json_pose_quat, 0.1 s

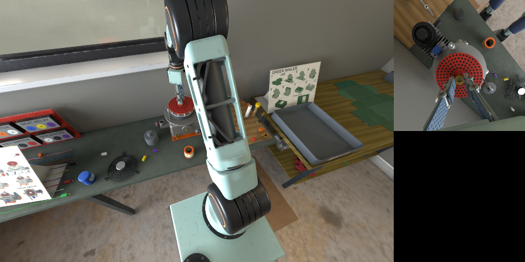R 589 -6 1039, 0 0 -100, -87 50 0, 25. Base. Camera -9 110 1539, 57 -20 -79, -33 -94 0
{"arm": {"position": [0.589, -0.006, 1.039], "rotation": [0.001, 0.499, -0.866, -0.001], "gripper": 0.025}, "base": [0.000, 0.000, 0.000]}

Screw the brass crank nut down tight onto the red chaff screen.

{"arm": {"position": [0.588, -0.006, 1.038], "rotation": [-0.002, 0.293, -0.956, 0.003], "gripper": 0.000}}
